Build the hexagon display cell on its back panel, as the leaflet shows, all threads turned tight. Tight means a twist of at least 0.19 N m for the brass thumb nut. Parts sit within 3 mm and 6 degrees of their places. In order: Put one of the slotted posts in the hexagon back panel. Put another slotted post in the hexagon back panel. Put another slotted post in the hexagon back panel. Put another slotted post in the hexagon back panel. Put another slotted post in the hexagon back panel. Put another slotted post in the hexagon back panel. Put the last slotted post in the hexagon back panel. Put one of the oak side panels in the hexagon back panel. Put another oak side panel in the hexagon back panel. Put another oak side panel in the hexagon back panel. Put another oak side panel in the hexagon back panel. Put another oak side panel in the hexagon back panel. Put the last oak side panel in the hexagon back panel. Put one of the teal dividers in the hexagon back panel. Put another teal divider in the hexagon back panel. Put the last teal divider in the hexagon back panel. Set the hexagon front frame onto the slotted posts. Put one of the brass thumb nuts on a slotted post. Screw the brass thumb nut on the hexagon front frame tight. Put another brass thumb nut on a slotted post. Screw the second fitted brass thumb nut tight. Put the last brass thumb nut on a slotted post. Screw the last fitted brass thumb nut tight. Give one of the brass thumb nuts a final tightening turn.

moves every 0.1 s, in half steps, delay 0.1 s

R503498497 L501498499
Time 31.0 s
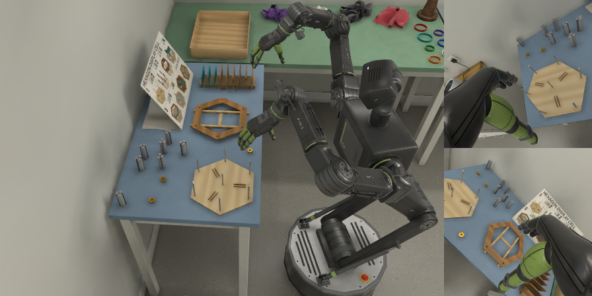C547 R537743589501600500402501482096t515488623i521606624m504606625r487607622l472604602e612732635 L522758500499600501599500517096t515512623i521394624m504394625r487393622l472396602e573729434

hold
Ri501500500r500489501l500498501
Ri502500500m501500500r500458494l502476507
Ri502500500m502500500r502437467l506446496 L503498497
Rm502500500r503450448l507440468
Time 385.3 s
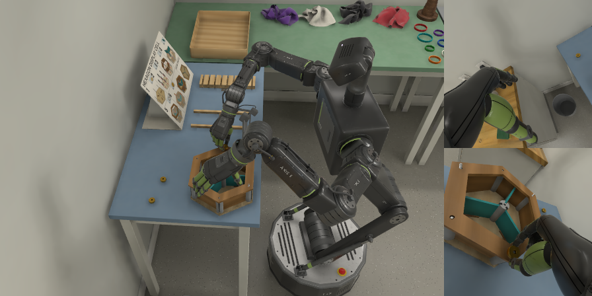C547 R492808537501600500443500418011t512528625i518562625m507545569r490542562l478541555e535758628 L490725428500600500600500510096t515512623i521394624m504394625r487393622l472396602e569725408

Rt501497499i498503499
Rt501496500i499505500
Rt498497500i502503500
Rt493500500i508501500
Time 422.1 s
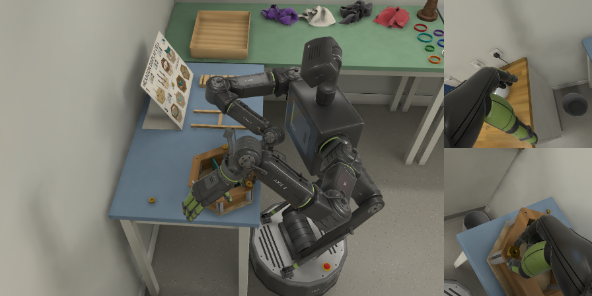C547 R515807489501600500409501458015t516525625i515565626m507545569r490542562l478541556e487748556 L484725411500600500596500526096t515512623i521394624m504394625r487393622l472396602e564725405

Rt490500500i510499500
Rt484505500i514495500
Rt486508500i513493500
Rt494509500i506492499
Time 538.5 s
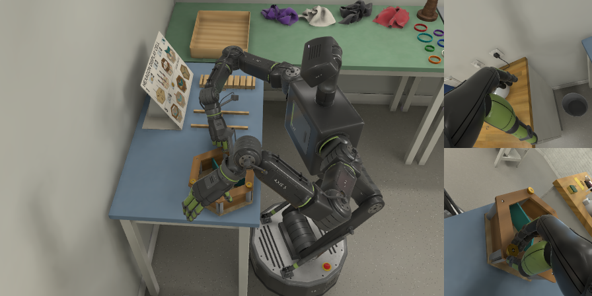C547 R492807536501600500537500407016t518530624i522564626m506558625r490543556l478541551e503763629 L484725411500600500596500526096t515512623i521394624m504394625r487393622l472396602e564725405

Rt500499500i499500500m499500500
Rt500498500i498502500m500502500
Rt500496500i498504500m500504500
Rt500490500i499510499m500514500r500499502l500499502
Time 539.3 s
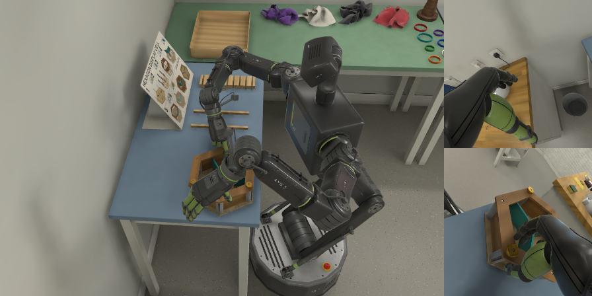C547 R492807536501600500536500407046t516516625i522577625m506577625r490540561l478540555e503763629 L483725411500600500596500526096t515512623i521394624m504394625r487393622l472396602e564725405

Ri501499500r500501503l500500502
Rr500500502
Rr500500502
Rl501500502
Rr500500501
R504488501
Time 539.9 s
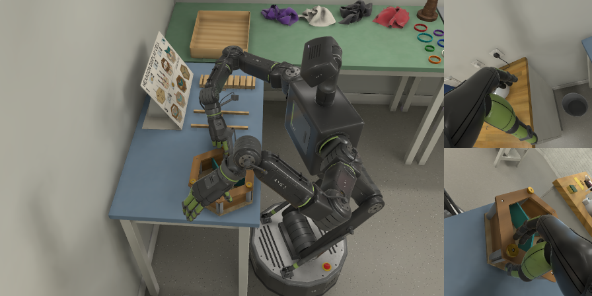C547 R492807536501600500536500407045t515517625i524577625m506577625r490541565l478540558e503763629 L483725411500600500596500526096t515512623i521394624m504394625r487393622l472396602e564725405

R506470500
R513458485501506501500l500499500
R523458461501514501500
R532466435500520500500
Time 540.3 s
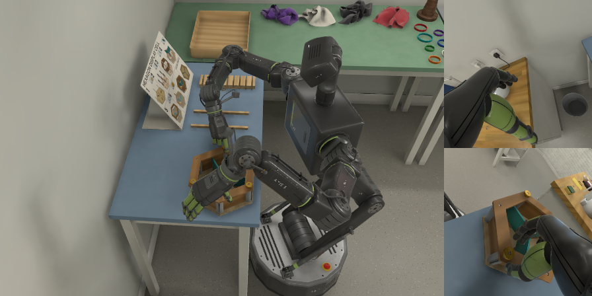C547 R494801534501600501533501406045t515517625i524577625m506577625r490541566l479539559e500760627 L483725411500600500596500526096t515512623i521394624m504394625r487393622l472396602e564725405

R541478416500526500500
R545488409500530500500e454476430
R547492407497532500500
R547496410497532500500
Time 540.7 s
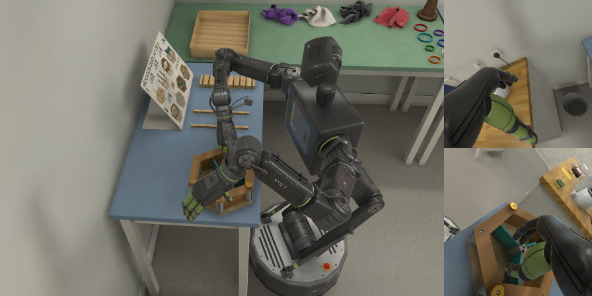C547 R501797518501600501517501401045t515517625i524577625m506577625r490541566l479539559e493757616 L483725411500600500596500526096t515512623i521394624m504394625r487393622l472396602e564725405

R547500410500532500500
R542502414500530500500
R539502423499526501500
R532510438497522500500
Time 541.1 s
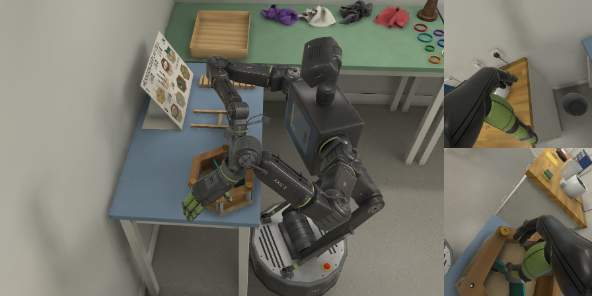C547 R510798499501600502494502400045t515517625i524577625m506577625r490541566l479539559e485753594 L484725411500600500596500526096t515512623i521394624m504394625r487393622l472396602e564725405

R523518458497516500500
R513522479499510501500
R506522494
R503516503500500500500
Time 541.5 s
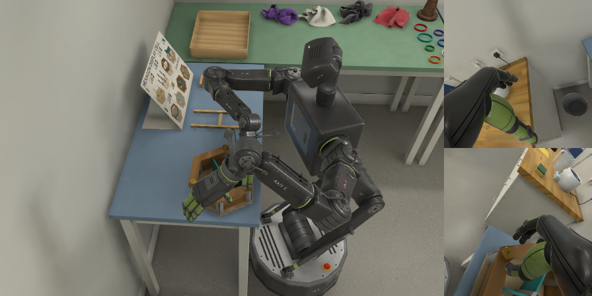C547 R515801488500600501481501402045t515517625i524577625m506577625r490541566l479539559e484755580 L484726410500600501596500526096t515512623i521394624m504394625r487393622l472396602e564725405

R503506503
hold
hold
R501500501
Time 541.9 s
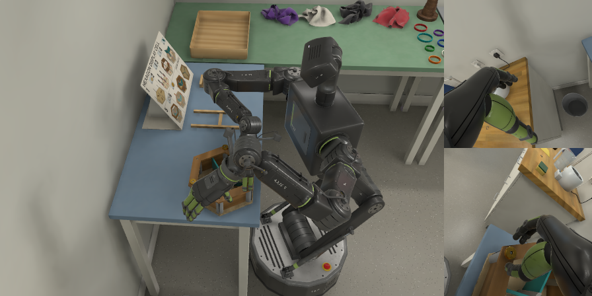C547 R516804488500600501481501402045t515517625i524577625m506577625r490541566l479539559e483756580 L484725411500600500596500526096t515512623i521394624m504394625r487393622l472396602e564725405

R500510503
R499518504
R499516504
R500512503
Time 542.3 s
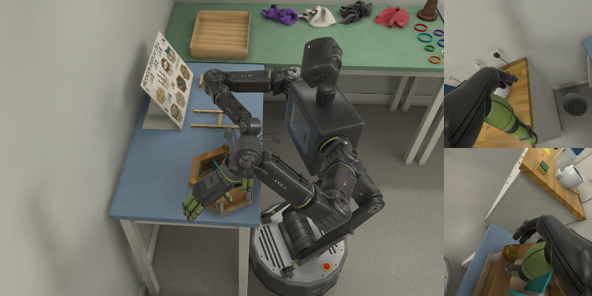C547 R515807488501600501481501402045t515517625i524577625m506577625r490541566l479539559e484759580 L484725411500600500596500526096t515512623i521394624m504394625r487393622l472396602e564725405

hold
R501500501
hold
hold
R501496504t500505500i500495500m500495500
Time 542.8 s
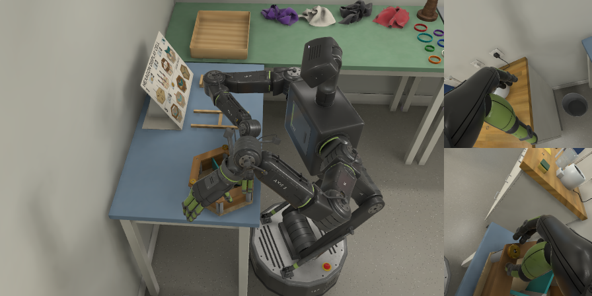C547 R515808488500600501481501402045t515517625i524577625m506577625r490541566l479539559e484759580 L484725411500600500596500526096t515512623i521394624m504394625r487393622l472396602e564725405

hold
R503496503t500505500i500495500m500495500
Rt500505500i500495500m500495500
Ri500495500m500496500
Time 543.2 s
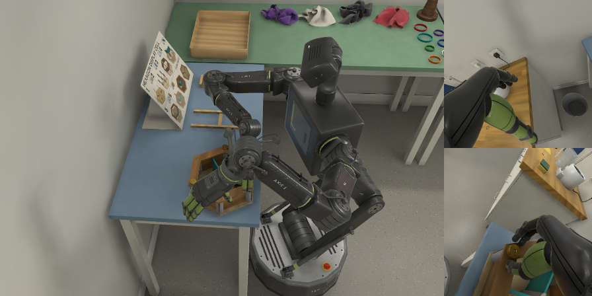C547 R515807488500600501481501402033t515523625i524570625m506570625r490541566l479539559e484759580 L484725411500600500596500526096t515512623i521394624m504394625r487393622l472396602e564725405

Rt500505500i500495500m500495500
Rt500505500i500495500m500496500
R500498503499500499500t500505500i500495500m500496500
Rt499505500i500495500m500495500
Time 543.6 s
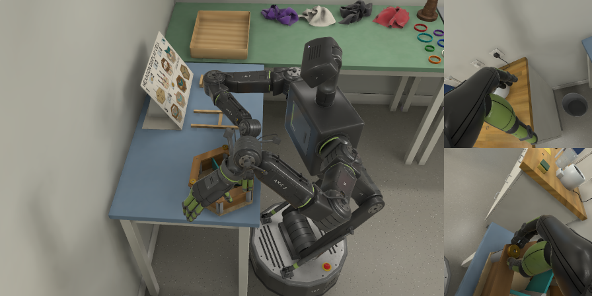C547 R515807488501600501482501402023t516528625i524565625m506565625r490541566l479539559e484759580 L484725411500600500596500526096t515512623i521394624m504394625r487393622l472396602e564725405

Rt499500500i499500500
Rt500502499i499498499m501500500
Rt500509498i499495499m500498499r500500499
Rt501516496i499492498m500495498r500500497l501501498
R503498503t501520494i499490497m499492497
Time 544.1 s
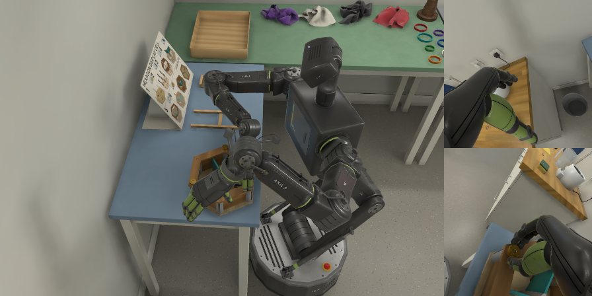C547 R515807488501600501481501402019t515529625i524564626m506563625r490541565l479539559e484759581 L484725411500600500596500526096t515512623i521394624m504394625r487393622l472396602e564725405

Rr500500497l501501497
Ri498489497m500492497r500500497
Rt502522493i498488496m500491496l500500498
Rt503530488i497484494m500487494r500500497l500500498
Rt503531487i497483494l500500498
Rt504532487m500487494r500501497l500501498
Rl500501498
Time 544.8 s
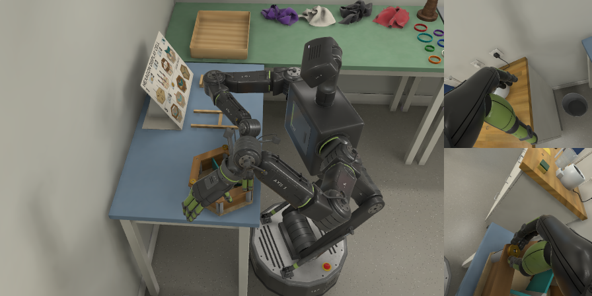C547 R515808488501600501481501402017t515530624i524563625m506562625r490541560l479540554e484759581 L483725411500600500596500526096t515512623i521394624m504394625r487393622l472396602e564725405

R501498501500510500500
R501498501500522500500r500501498l500501498
R501498501499528501500e499492484
R501498501499528501500
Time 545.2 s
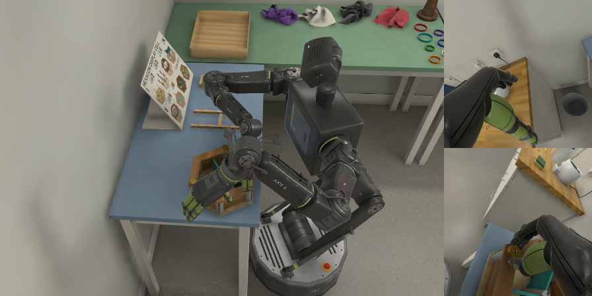C547 R515807488501600501474501404017t514530625i524563626m507562625r490542557l478541552e484759579 L484725411500600500596500526096t515512623i521394624m504394625r487393622l472396602e564725405

R500498503500528500500
R499498501500526500500
R499498501501516501500t509532487m498485493r499501499
hold
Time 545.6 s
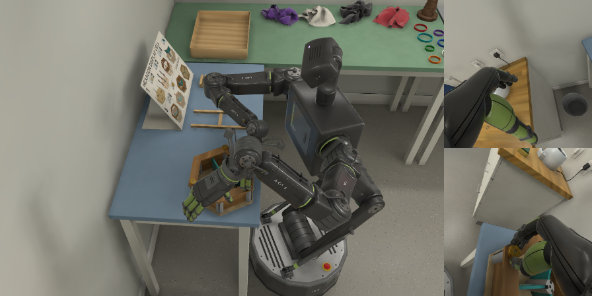C547 R516808488501600500454500411017t511530624i524562625m507563625r490542556l478542551e484759574 L484725410500600501596500526096t515512623i521394624m504394625r487393622l472396602e564725405

R497498503500502500500
hold
Rt511532487
hold
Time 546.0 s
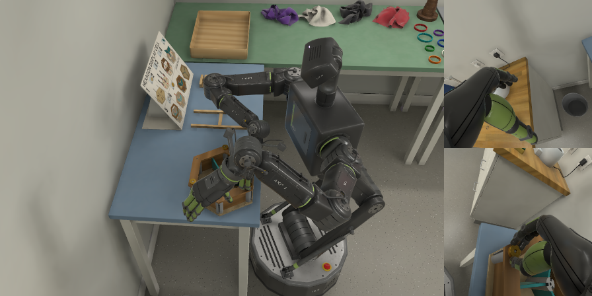C547 R516808488501600500453501412016t511531624i524562625m505562625r490543556l478542551e484759574 L484725411500600500596500526096t515512623i521394624m504394625r487393622l472396602e564725405

R500498503500502500500
R501498504500512500500
R501498504501522501500
R501498504501524501500
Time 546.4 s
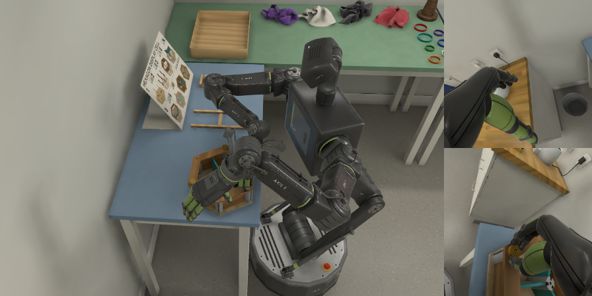C547 R515807488501600500449501414016t513531624i524562626m505562625r490543556l478542551e484759574 L483726411500600500596500526096t515512623i521394624m504394625r487393622l472396602e564725405

R500498503500524500500
R500498503500516500500
Rt511532487i497483494
hold
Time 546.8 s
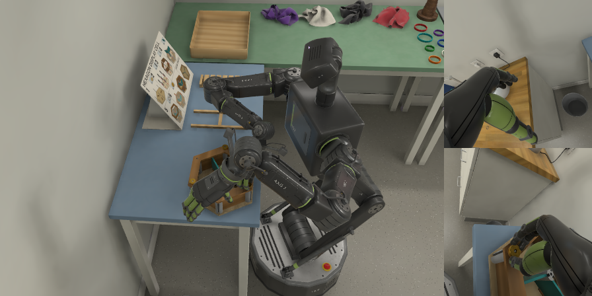C547 R515807488501600500437501422016t512531624i524562626m505562625r490543556l478542551e484759570 L484725410500600501596500526096t515512623i521394624m504394625r487393622l472396602e564725405

hold
hold
R500498503500508500500
R500498503500516500500
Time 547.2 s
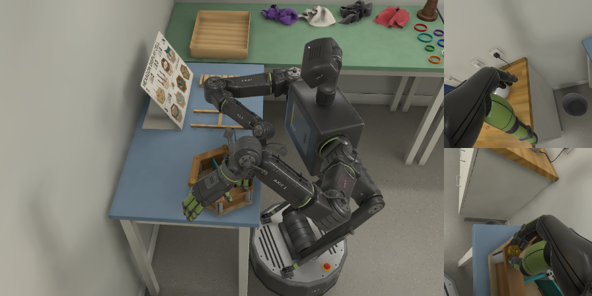C547 R515807488501600501437501423016t513531624i524563626m505562625r490543556l478542551e484759569 L484725411500600500596500526096t515512623i521394624m504394625r487393622l472396602e564725405

R500498503500518500500
R500498503500516500500t512532486i497482493m500487494
hold
hold
